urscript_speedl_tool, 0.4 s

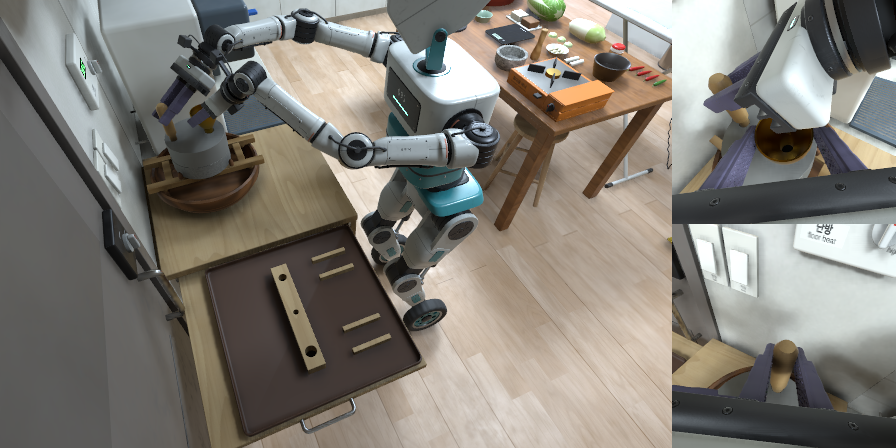R -473 669 918, -62 54 -57, -67 0 74, 28. L -377 692 964, -67 65 36, 46 -1 89, 75. Base. Camera 938, 0 78 63, 100 0 0

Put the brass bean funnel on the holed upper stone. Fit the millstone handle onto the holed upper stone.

speedl(in_tool([-0.021, 0.000, 0.014, 0.00, 0.00, 0.00]), a=5) # right
rq_move(219) # right
speedl(in_tool([-0.016, 0.002, 0.015, 0.00, 0.00, 0.00]), a=5) # left
rq_move(125) # left
set_base([0.000, 0.000, 0.000])
